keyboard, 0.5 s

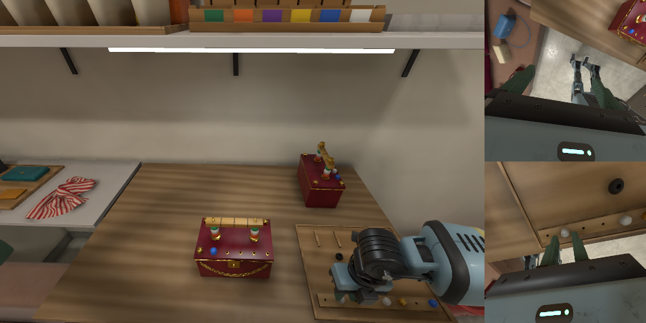R 264 570 185, 0 100 -1, 100 0 -3, 25. L -326 203 98, 0 100 0, 99 0 12, 110. Base. Head -7 37. Camera 1409, 0 60 80, 100 0 0

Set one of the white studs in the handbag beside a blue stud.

R> f22
